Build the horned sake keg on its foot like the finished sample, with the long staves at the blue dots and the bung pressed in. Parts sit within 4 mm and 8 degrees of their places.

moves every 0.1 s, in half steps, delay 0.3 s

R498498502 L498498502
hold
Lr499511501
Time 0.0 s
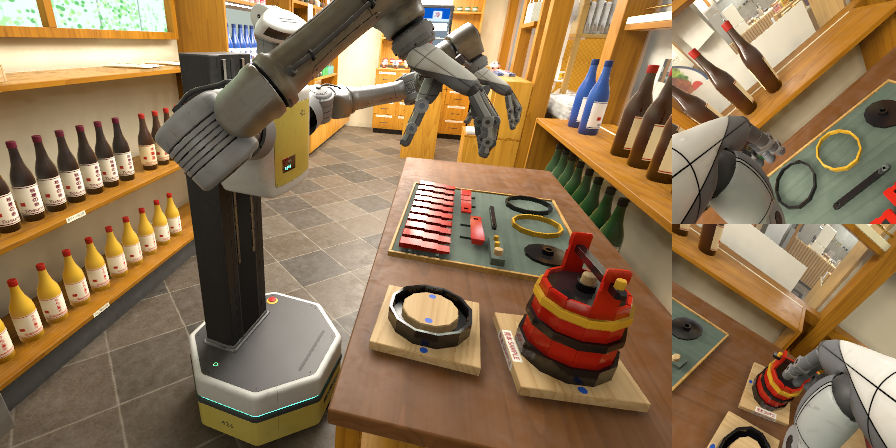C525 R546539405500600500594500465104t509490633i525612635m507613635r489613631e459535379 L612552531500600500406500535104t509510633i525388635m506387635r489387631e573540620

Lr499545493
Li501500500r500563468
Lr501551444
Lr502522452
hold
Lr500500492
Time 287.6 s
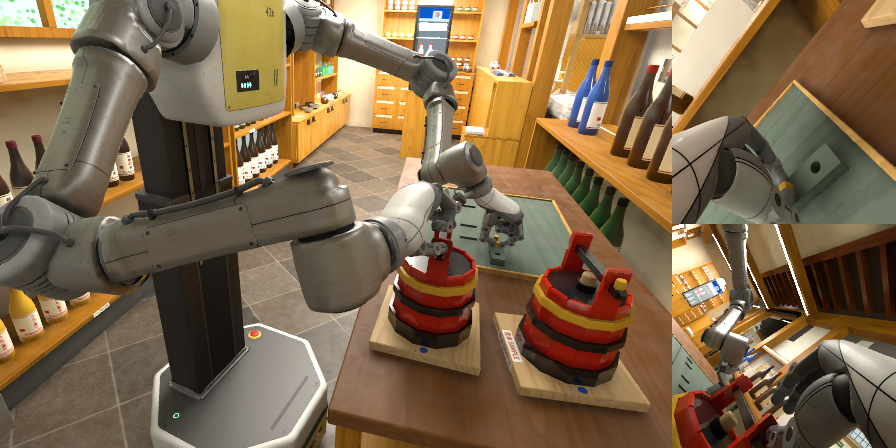C525 R541565374569557545522425563021t516532634i526569636m507569636r489543571e418561348 L603612458510598519405504530000t518459622i519436622m507453570r489455562e568523536

L491458493t501489496i502509496r499499500
L482442485
L471422474
L462408465e513450478
L455402458e513446465
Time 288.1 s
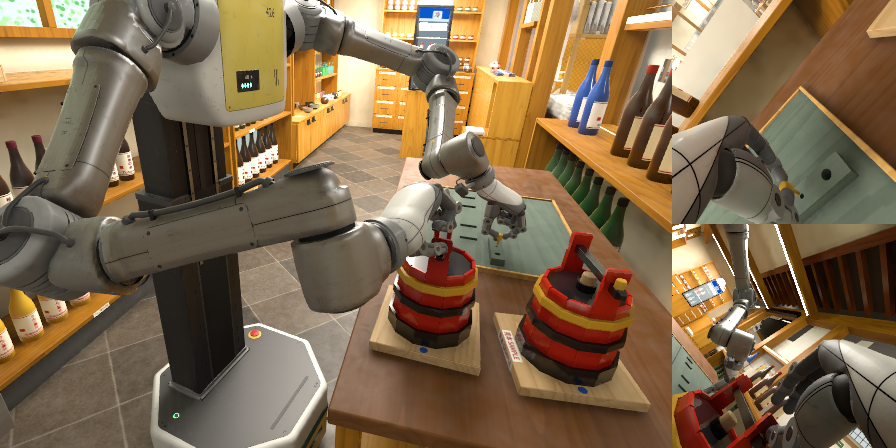C525 R541565374569557545522425563021t516532634i526569636m507569636r489543571e418561348 L602605457510598519405504530000t518459622i519436622m507452568r489454560e569518537

L450400453e511448461
L445404446e508454453
L439410441e506458442
L434418435e502462426
L430430432
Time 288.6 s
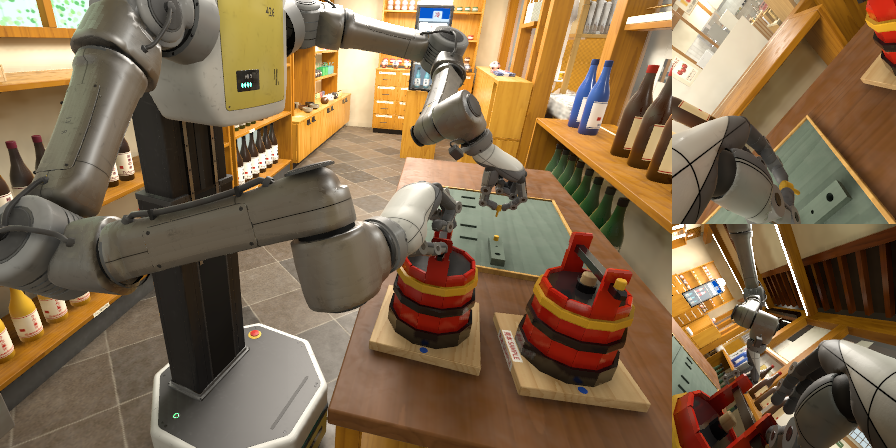C525 R541565374569557545522425563021t516532634i526569636m507569636r489543571e418561348 L593582447510598519405504530000t518458622i519436623m507452568r488453560e572506531

L425440427
L420452423
L416468420e479490398
L418482420e472466391
L425502427e467472399
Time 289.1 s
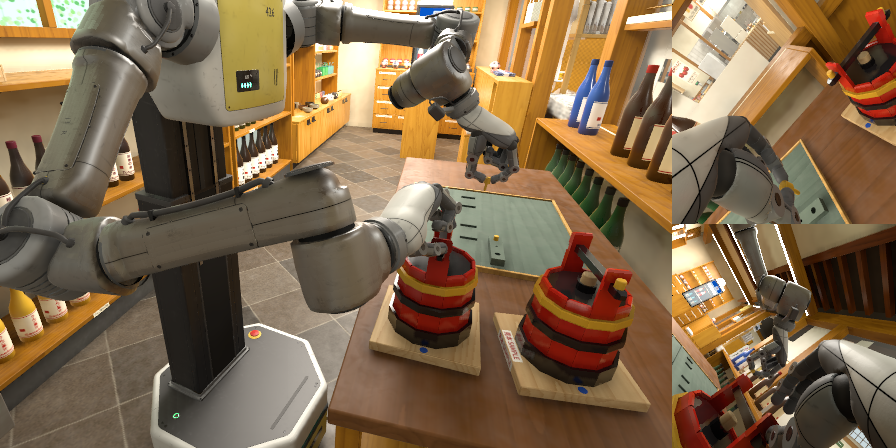C525 R541565374569557545522425563021t516532634i526569636m507569636r489543571e418561348 L575562430510598519405504530000t518458622i519436623m507452568r488453560e572498513

L437520441500500502500e469504419
L460532464e478522451
L483540490
L496526501
hold
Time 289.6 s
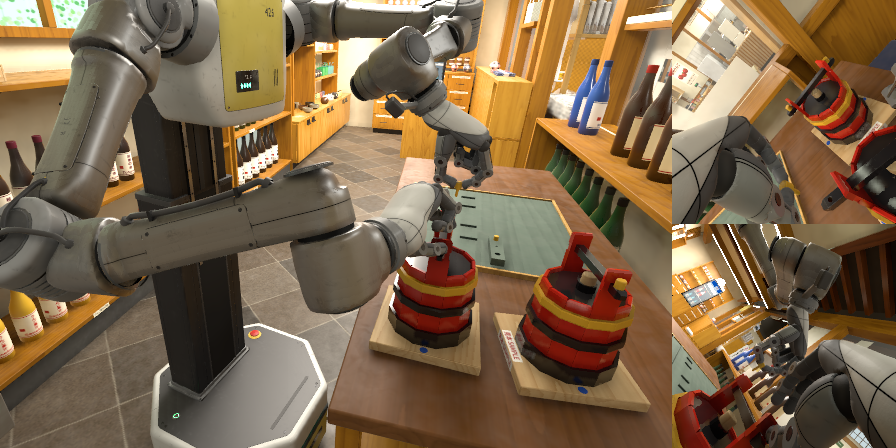C525 R541565374569557545521425563021t516532634i526569636m507569636r489543571e418561348 L555560409510598520405503530000t518458622i519436623m507452568r488453560e565494487

hold
hold
hold
L499500504494502497500
L499504506488502496500
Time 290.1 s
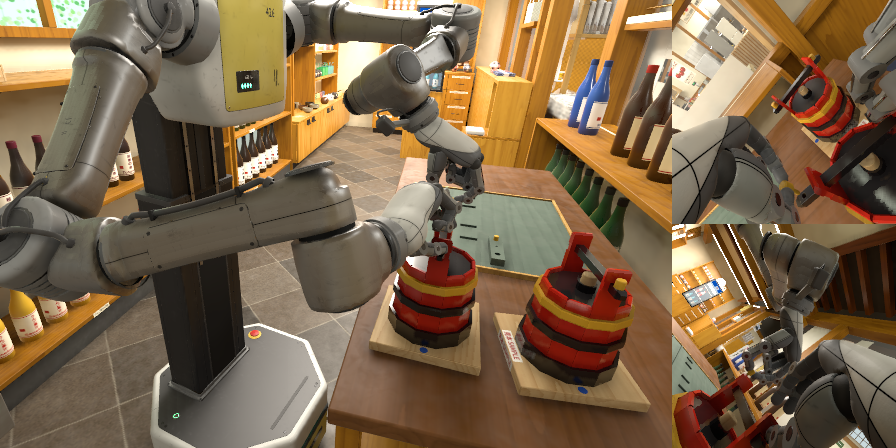C525 R541565374569557545522425563021t516532634i526569636m507569636r489543571e418561348 L553565408509598519405503530000t518458622i519436623m507452568r488453560e563497484

L497506508490502499500
L497506506494500499500
L497504504
L498504502
L500506502
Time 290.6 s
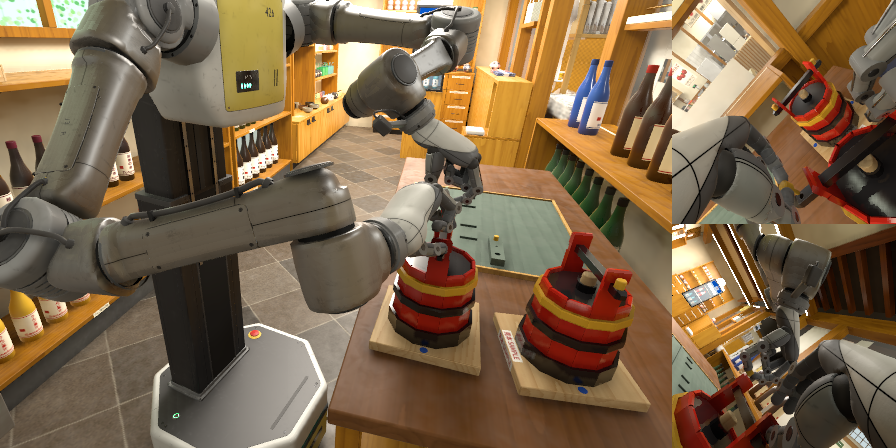C525 R541565374569557545522425563021t516532634i526569636m507569636r489543571e418561348 L553566408511598514405506531000t518458622i519436623m507452568r488453560e564499486

L499506504
hold
hold
hold
L500504502
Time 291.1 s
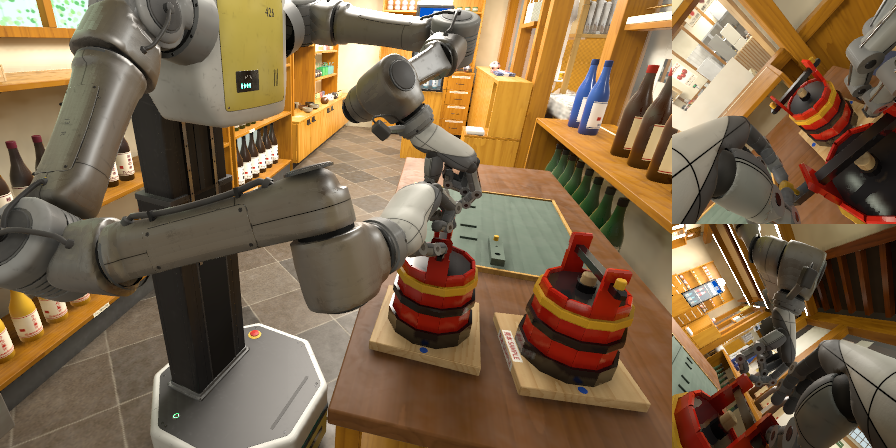C525 R541565374569557545522425563021t516532634i526569636m507569636r489543571e418561348 L553568408511599513405507531000t518458622i519436623m507452568r488453560e564500486

L500510502
L498512502
L496510499
L497506496
L495502493
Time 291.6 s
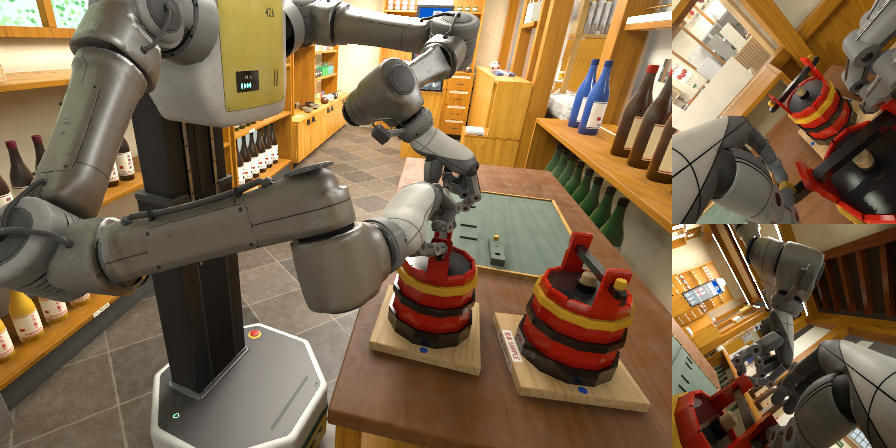C525 R541565374569557545522425563021t516532634i526569636m507569636r489543571e418561348 L553570408511599513405507531000t518458622i519436623m507452568r488453560e564501486

L495498493
L495498493
L497498494
L497498496
L498498498
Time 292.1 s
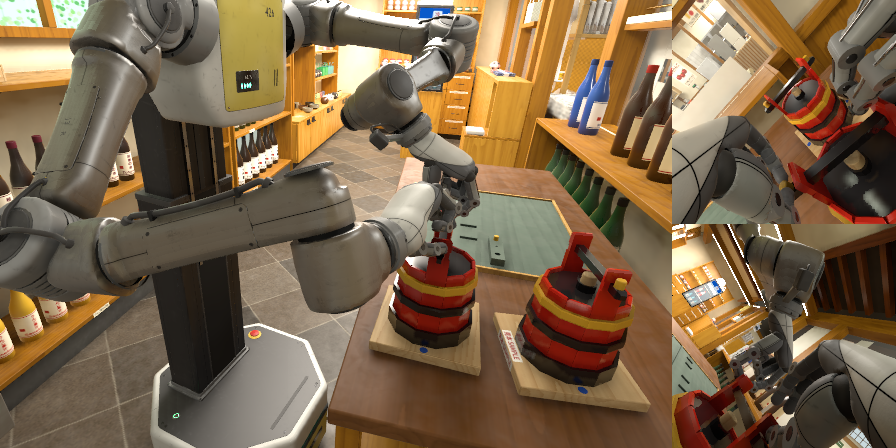C525 R541565374569557545522425563021t516532634i526569636m507569636r489543571e418561348 L552571406511599513405507531000t518458622i519436623m507452568r488453560e563503484

hold
L498498502
hold
hold
hold
Lt501495498i500505498
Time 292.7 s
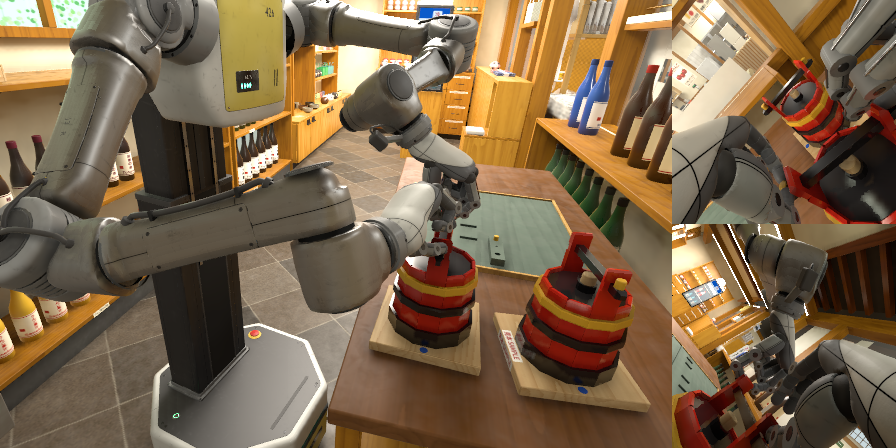C525 R541565374569557545522425563021t516532634i526569636m507569636r489543571e418561348 L551571404511599513405507531000t518458622i519436623m507452568r488453560e562503483

Lt500501500i500501500
Li500499500
hold
Lt500500499i500499500
Lt500501500i500499500
Lt499505500i500495500m500500501
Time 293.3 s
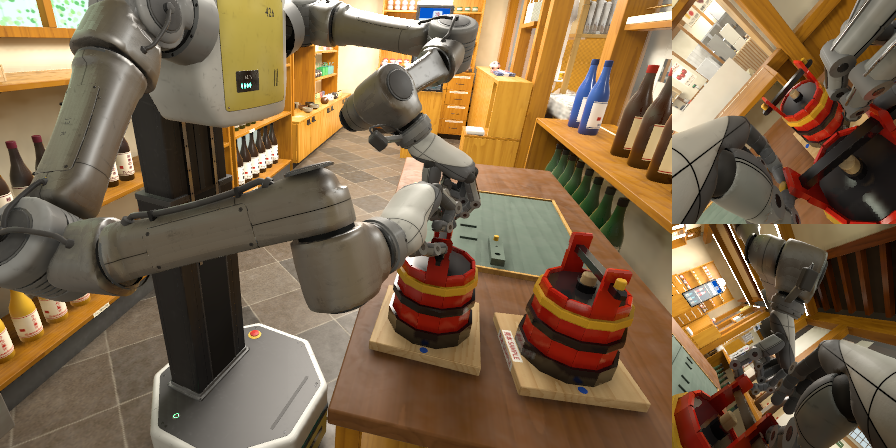C525 R541565374569557545522425563021t516532634i526569636m507569636r489543571e418561348 L551571404511599513405507531001t518460622i519434623m507452568r488453560e562503483

Lt499508500i499494500m500501506r500502505
Li499496500r501503507
Li499500500m500500507r501503507
Li500502501m500500506r500501505
Lt500500501m500500505r500500504
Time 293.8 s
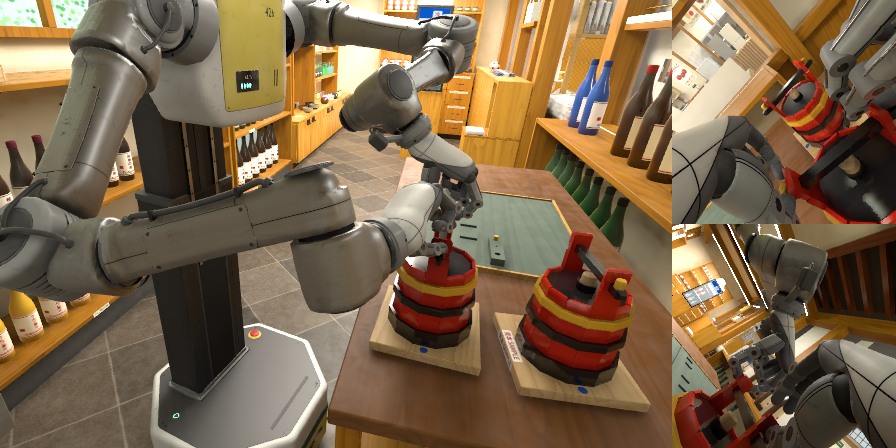C525 R541565374569557545522425563021t516532634i526569636m507569636r489543571e418561348 L551571404511599513405507531009t517466622i518429623m507453571r489455563e562503483

R497496496 Lm500500503
R492490483
R487490464502504502500 L499488504m500500501
R483496445503512506500 L499472504
R479508435506520513500 L504452515e510466515
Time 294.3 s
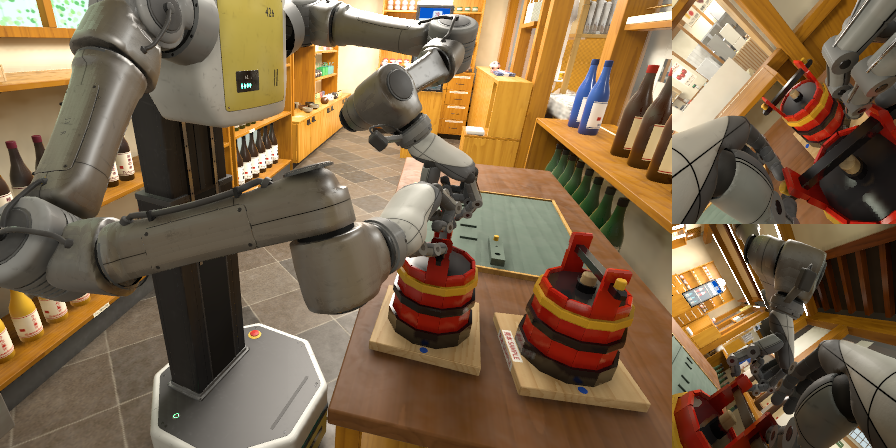C525 R541565373569557545522425563021t516532634i526569636m507569636r489543571e418561348 L551571404511599513405507531011t517468622i518430624m507453579r489457571e562503483

R477520430509528519500 L512436534e518456533
R479528431511532524500 L530444559e527460556
R481532433511532524500e462474485 L554472580502500500500e531476583
R481532433511534524500 L572502593e533490597
R481530433511534524500 L582522594504498501500
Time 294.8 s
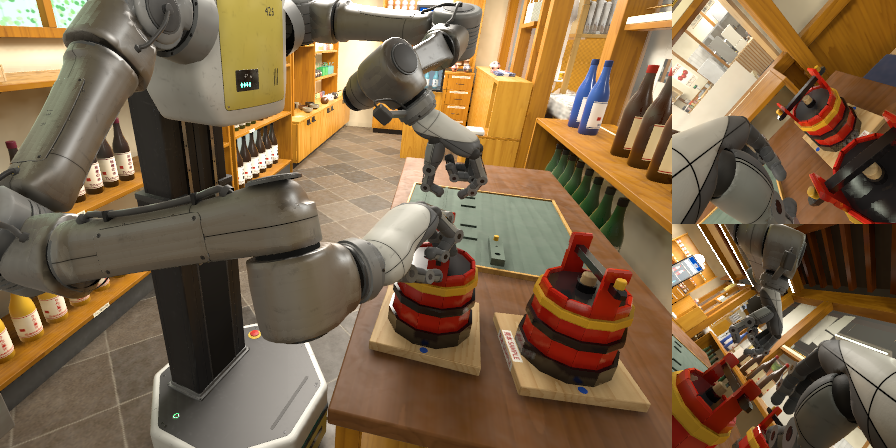C525 R536568356568563537540425553021t516532634i526569636m507569636r489543571e411557346 L553561408511599512405507531010t517468623i518430624m507453580r489457571e564497487

R482528441509528519500 L580536592
R486518452508522515500 L579540589504500501500e513514601
R490512470505516511500 L577548589e506512594
R495504489 L577554589502498500500e502516587
L575558587502498500500e497520578
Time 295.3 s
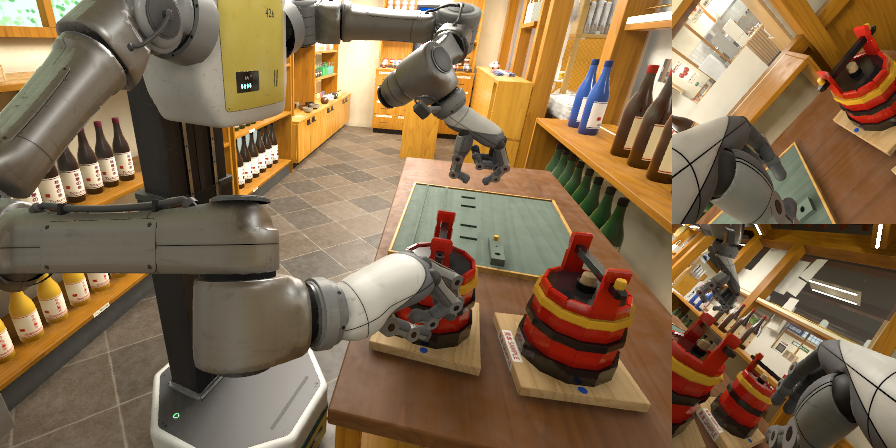C525 R531576338563573526566432531021t516532634i526569636m507569636r489543571e402550342 L573564432511598515405506530010t517468623i518430624m507453580r489457571e572495512

R499500504 L573564585e494528574
L572562580502500500500e491524565
L566572582e491528555
L557574568502500500500e490532541
L545580553e491544525
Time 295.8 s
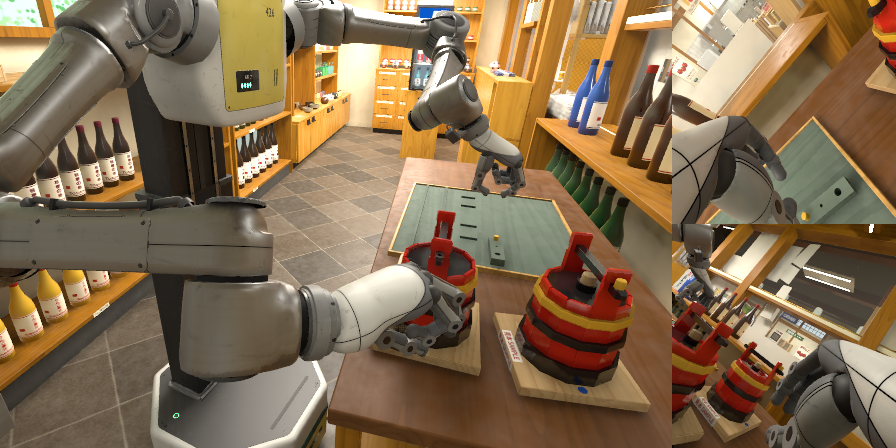C525 R530578335562575524570434527021t516532634i526569636m507569636r489543571e400547341 L594580454510598517405504530010t517468623i518430624m507453580r489457571e572499535

L528572534500498498500e493544507
L512560518
L501538506
L498516500
hold
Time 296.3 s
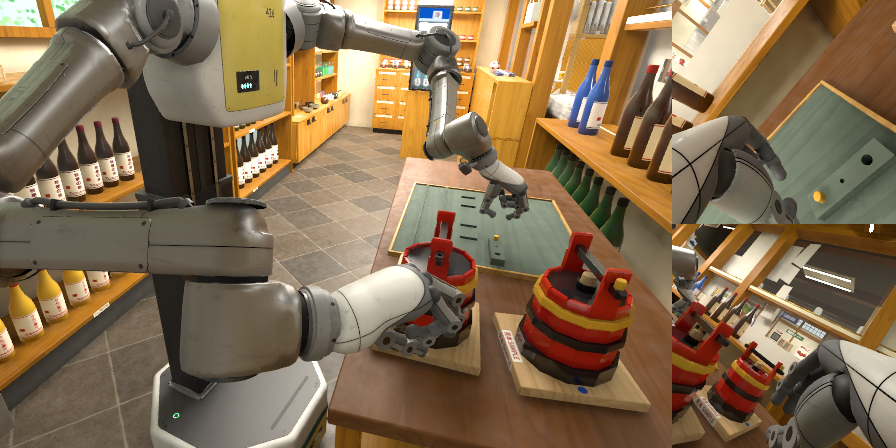C525 R530578335562575524570434527021t516532634i526569636m507569636r489543571e400547341 L606600468509598520404503530010t517468623i518430624m507453580r489457571e570508545

hold
hold
hold
L498512498
L497528492
L495532491
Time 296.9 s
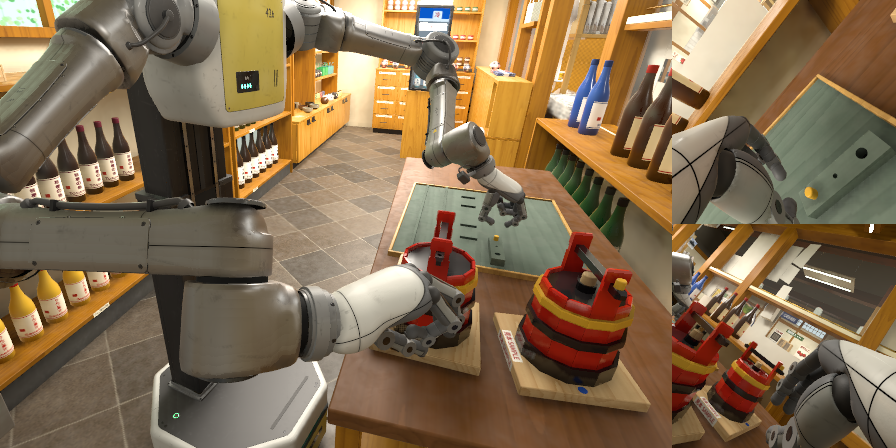C525 R530578335562575524570434527021t516532634i526569636m507569636r489543571e400547341 L606603468509598519404503529010t517468623i518430624m507453580r489457571e569512545

L497526496498502500500
L498522502
L499516504t500498500i500502500
L498510502t501494500i500506500
hold
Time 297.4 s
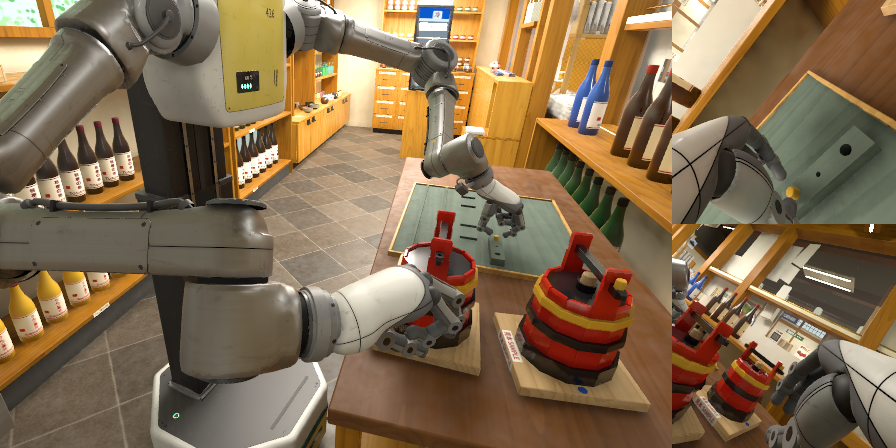C525 R530578335562575524570434527021t516532634i526569636m507569636r489543571e400547341 L606610466509598519405503530010t517468623i518430624m507453580r489457571e569516542

Lt501494500i501506500
Lt501494500i501506500
Lt500499500i501506500
Lt501495498i501504498
Lt501491496i501508495m500500497r500500497
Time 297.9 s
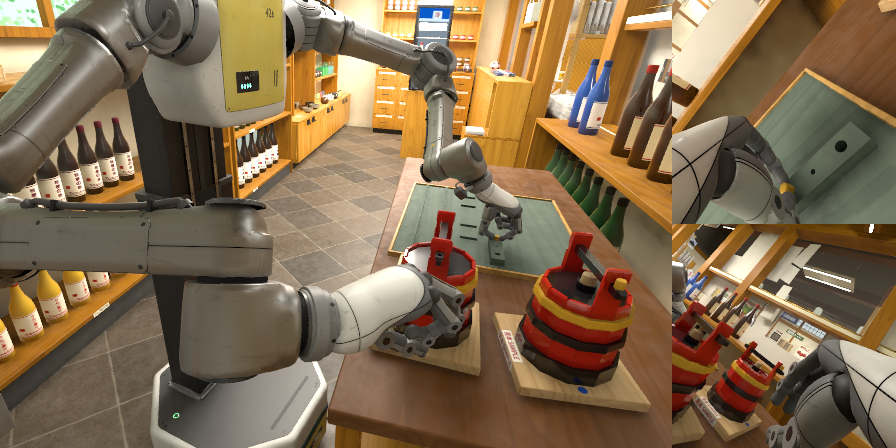C525 R530578335562575524570434527021t516532634i526569636m507569636r489543571e400547341 L606612466510598519405504530001t518462623i519436624m507453580r489457571e568518542

Lt502486494i502511493
Lt501488495m500500496r500500497
Lt501491497i502507496m500500497r500500497
Lt500494498i500504498m500500497r500500497
Lm500500497r500500497
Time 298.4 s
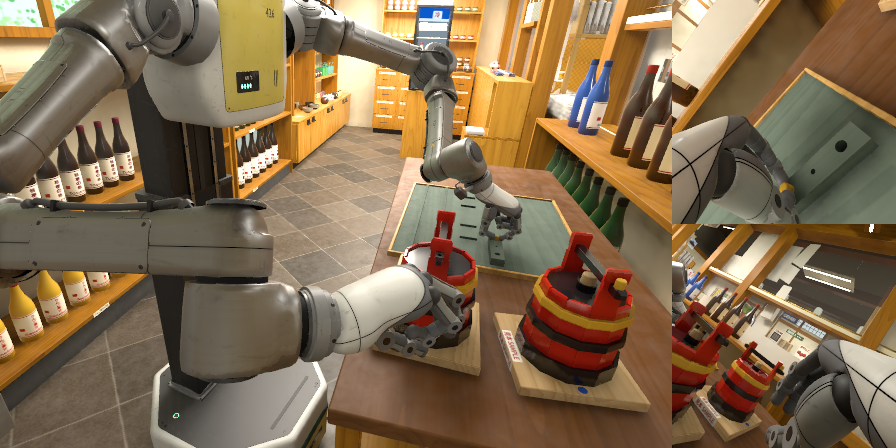C525 R530578335562575524570434527021t516532634i526569636m507569636r489543571e400547341 L606612466509598519405504530000t518461622i519438623m507453577r489457568e568518542

Lm500500497r500499497
L500496502m500500497r500499497
L500490502
L499482504i501506498m500499497r500499498e505482495
L497476504e504480497
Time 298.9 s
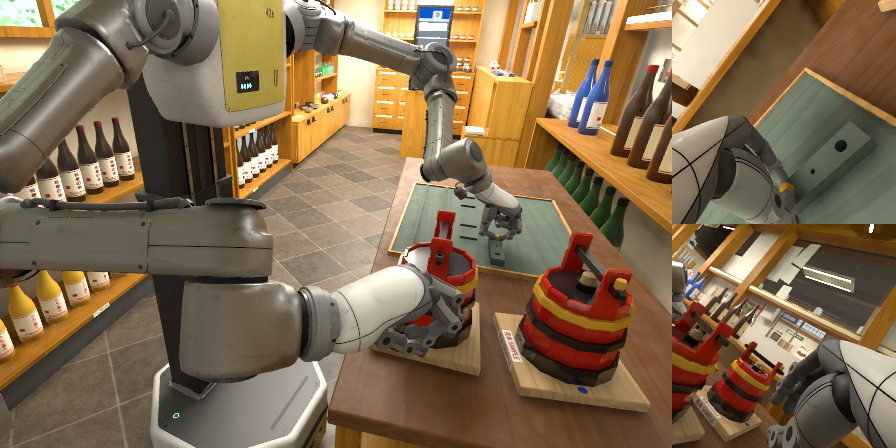C525 R530578335562575524570434527021t516532634i526569636m507569636r489543571e400547341 L606612466509598519405504530000t518461622i519437624m507453572r489456564e568518542

L498470502
L496454497
L493432493
L490406487e510442497
L486388482r500499500e511430495
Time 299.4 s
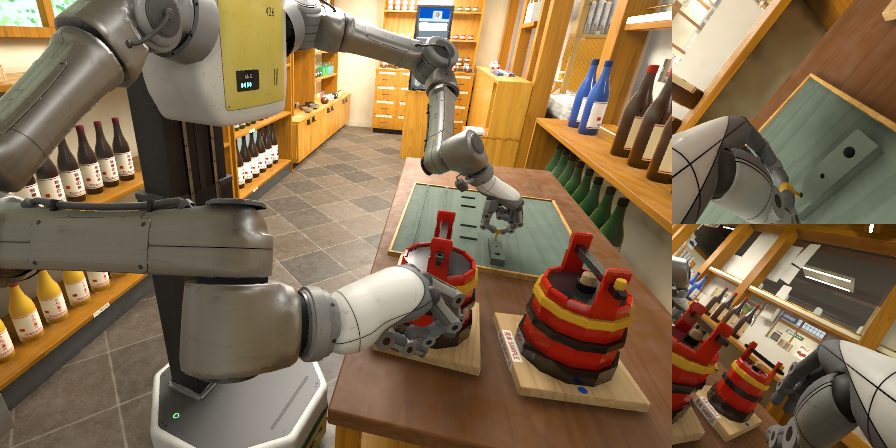C525 R530578335562575524570434527021t516532634i526569636m507569636r489543571e400547341 L605606466510598518405504530000t518461622i519437624m507452569r489455561e569515543

L483380479t500493498i501508496e509426491
L481378477t501492498i502509496r500499499
L476382467t501490497i502510495m500500499
L468392455t501489496i502511495
L454412435t501488496i502512494e507450436
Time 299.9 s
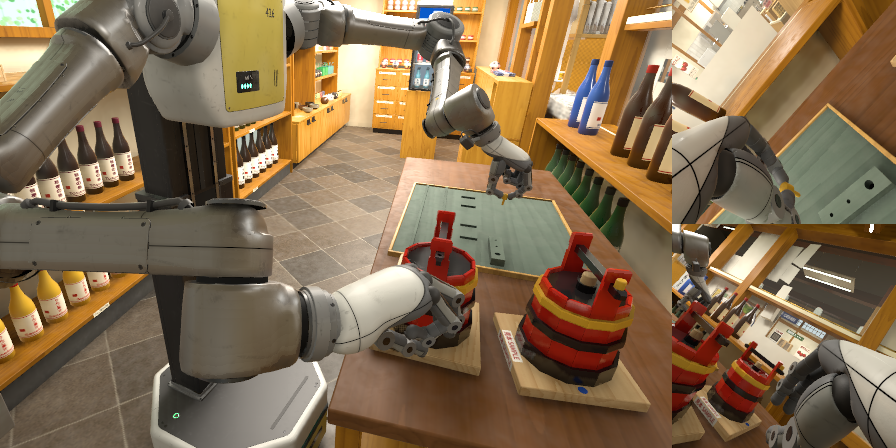C525 R530578335562575524570434527021t516532634i526569636m507569636r489543571e400547341 L602579461510598518405504530000t518461622i519437624m507452569r489454561e571499544

L443434418t501489496e508462414
L436460405t501490496i502510495e506486398
L431482402t501492497i502509496e501498389
L429496400t501491496i502510495
L429500400t501489496i502511494
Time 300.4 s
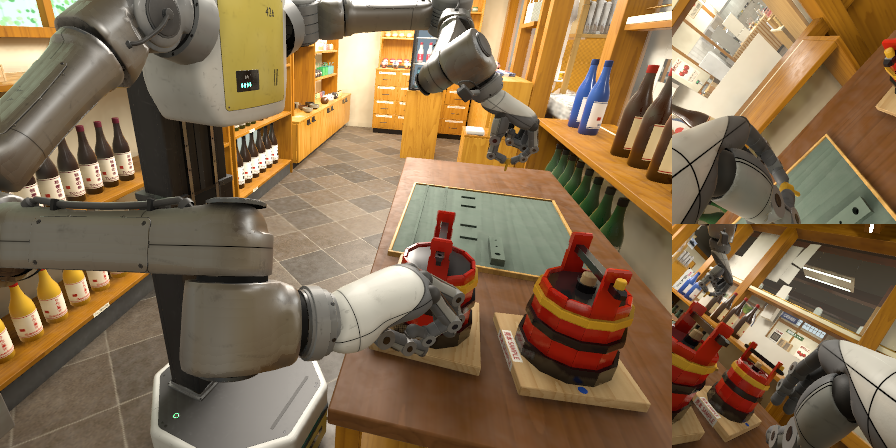C525 R530577335562575524570434527021t516532634i526569636m507569636r489543571e400547341 L591556445510598518405504530000t518460622i519438624m507452568r489453560e572485533

L431502402t501489496i502512494e478514382
L429502402500502500500t501489496e471510385
L429500400t501489496e465510388
L429500400t501489496e456512389
L431502400t501489496e450516392
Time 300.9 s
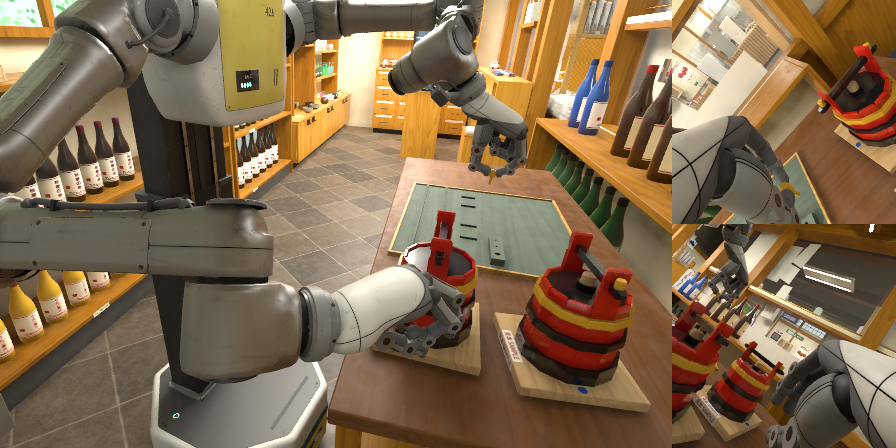C525 R530578335562575524570434527021t516532634i526569636m507569636r489543571e400547341 L573556417510598519405503530000t518460622i519438623m507452568r489453560e570487503

L431502402t501489496e443514397
L431500402e433510398
L430502404
L437512413
L449526431498502500500
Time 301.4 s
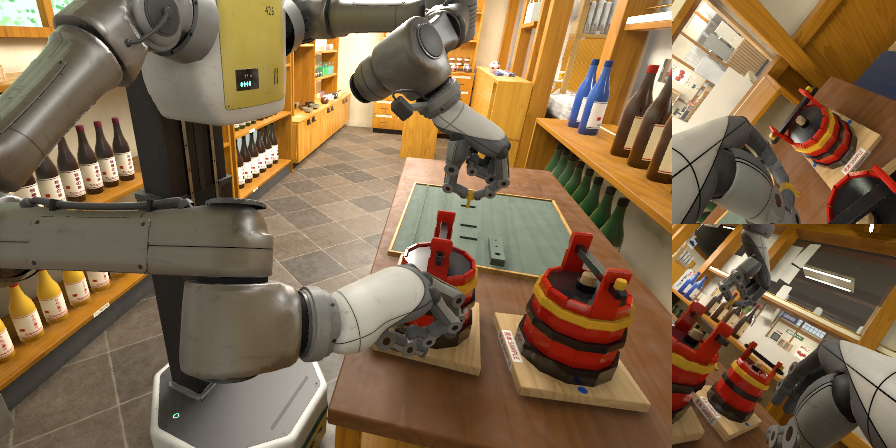C525 R530578335562575524570434527021t516532634i526569636m507569636r489543571e400547341 L554557390509598520405503531000t518460622i519438623m507452568r489453560e558489473

L473536462e459524462
L491538491e479510479
L501524504
Lt501490497i502510496
Lt501494498i501506497
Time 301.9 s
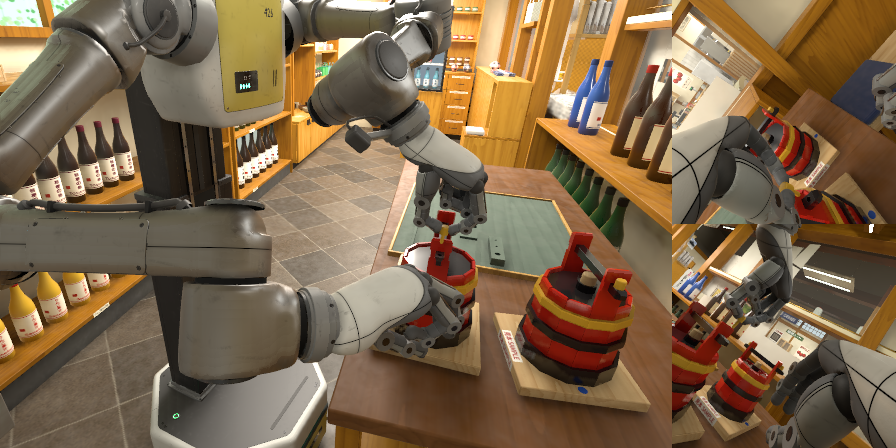C525 R530578335562575524570434527021t516532634i526569636m507569636r489543571e400547341 L541563371510598520405503531000t518460622i519438623m507452568r489453560e541495454

Lt500495499i500505498
hold
L498500500498500500500m500500501r500500501
L496500497494500497500
L496500497494500497500
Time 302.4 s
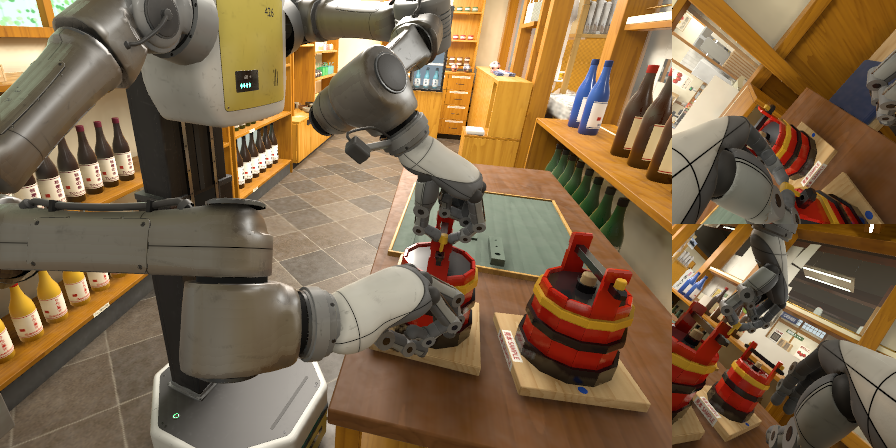C525 R530578335562575524570434527021t516532634i526569636m507569636r489543571e400547341 L542565371510598519405503531000t518460622i519437624m507452568r489453560e540495453

L496500497494498497500
L496500497494498499500
L496502499496500499500
L498502500
L498504502498500498500
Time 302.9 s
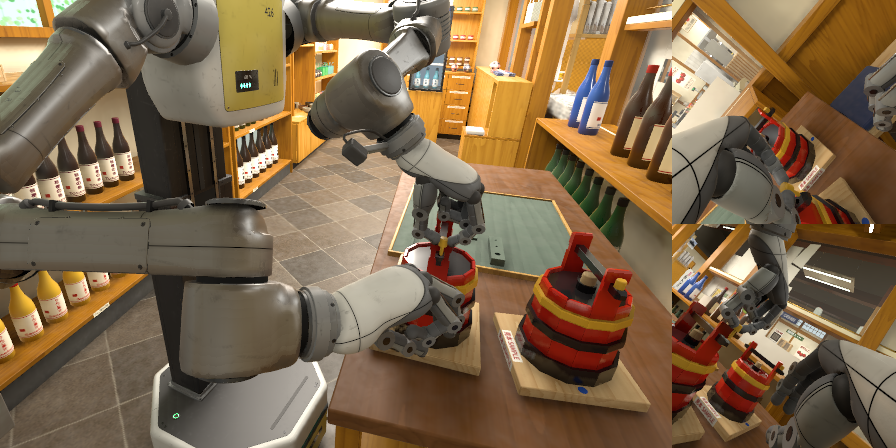C525 R530578335562575524570434527021t516532634i526569636m507569636r489543571e400547341 L541566370511598515405506530000t518460623i519437624m507452569r489453561e540496453

L497506504
L497506504
L499504504
Lt500494498i501507497
Lt501492497i502508496
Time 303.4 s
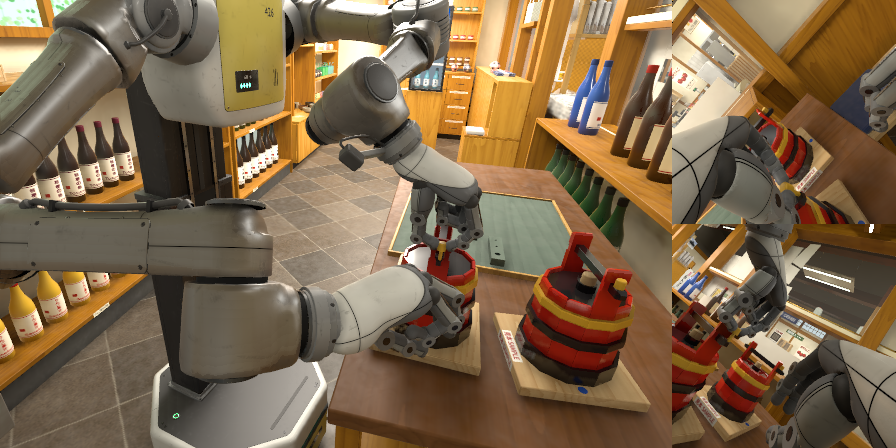C525 R530578335562575524570434527021t516532634i526569636m507569636r489543571e400547341 L541568369512598513405508530000t518460623i519437624m507452569r489453561e540497453

Lt501491497i502509496m500500499r500500499
Lt501490497i502510496
Lt501489496i502512495
L499508504t501489496
L499514504t501489496
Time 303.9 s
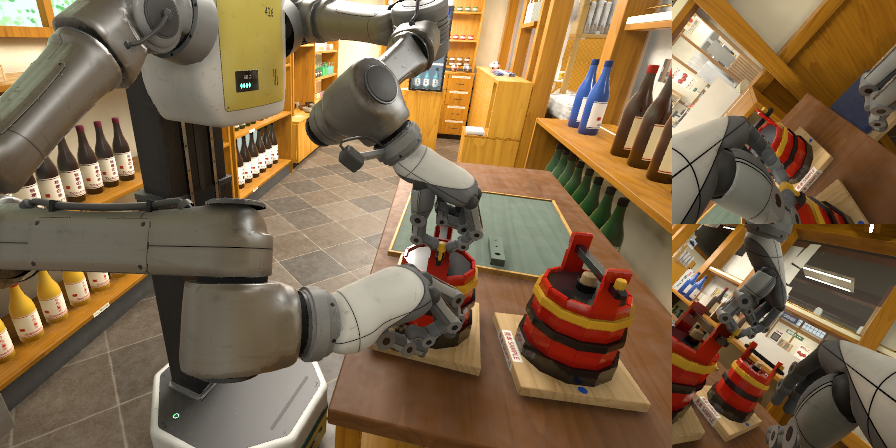C525 R530578335562575524570434527021t516532634i526569636m507569636r489543571e400547341 L541568369512598513405508530000t518460622i519437623m507452568r489453561e540497453

L499516506t501489496
L501512510
L502504512t501492497i501508496
L502498512t501495499i500505498
hold
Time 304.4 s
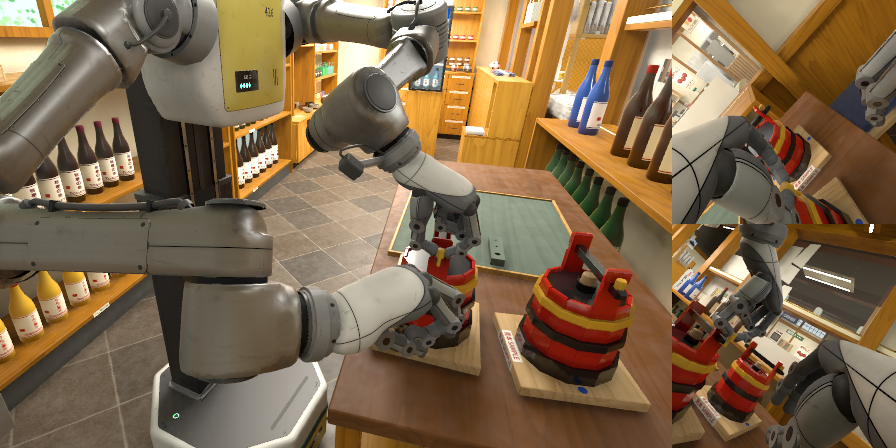C525 R530578335562575524570434527021t516532634i526569636m507569636r489543571e400547341 L541571370512598514405507530000t518460622i520438624m507452568r489453560e540499453

Lm500500501r500500501
hold
hold
L496488497
L495474491
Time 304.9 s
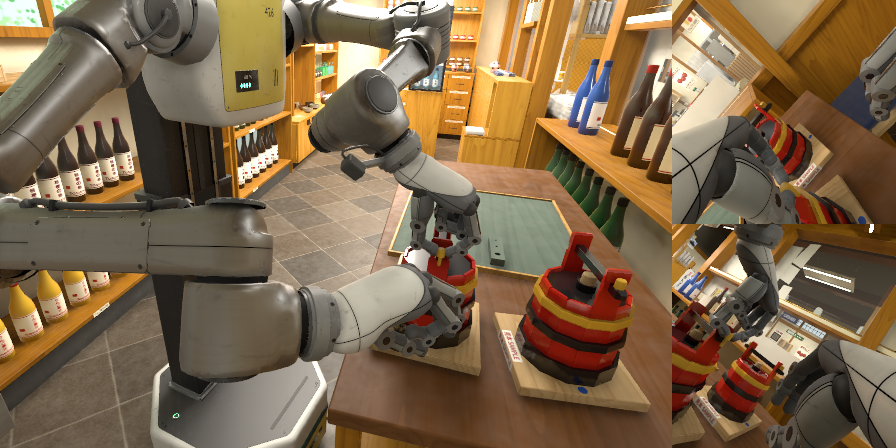C525 R530578335562575524570434527021t516532634i526569636m507569636r489543571e400547341 L541571371512598513405507530000t518460623i519437624m507452568r489453561e541499454

L493460489e487474488
L495450495
L501440510
L508438529
L518458563t501494498i501506497
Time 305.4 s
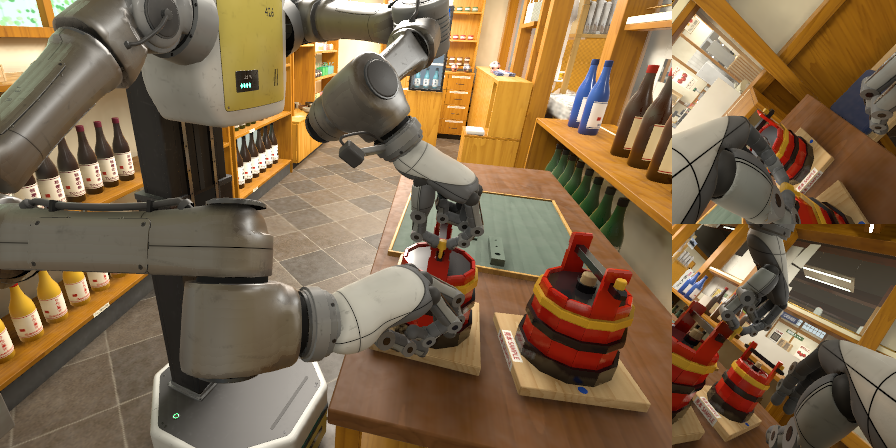C525 R530578335562575524570434527021t516532634i526569636m507569636r489543571e400547341 L540565369512598513405507530000t518460623i519437624m507452569r489453561e540496453

L528484593t501493497i501508496e562480567
L534498609t501492497i501509496m500500499r500500499
L533500611t502490496i502510495
L531500611t501489496i502511495
L532502609t501488496i502512494e551492588
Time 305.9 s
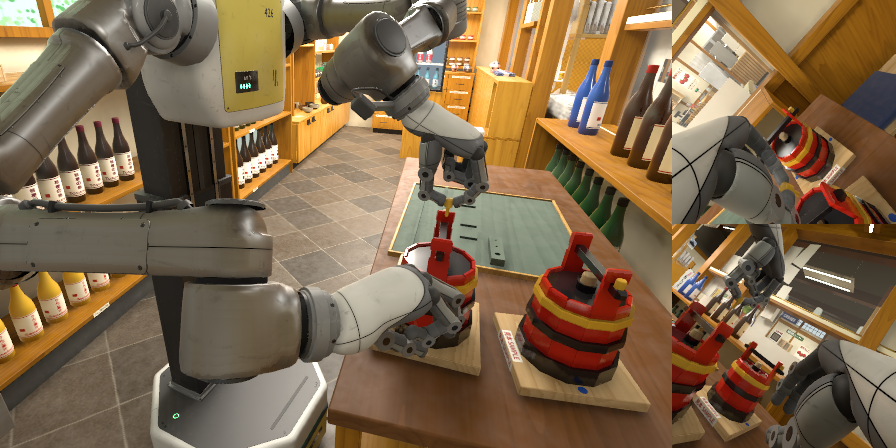C525 R530578335562575524570434527021t516532634i526569636m507569636r489543571e400547341 L545555383512598513405508531000t518460622i519437624m507452569r489453561e549488462

L531512601t501489496e542498580
L526524588t501489496e533508571
L515540554t501489496e517526539
L505552523e505534509
L500552502t501490496i502510495e499532490
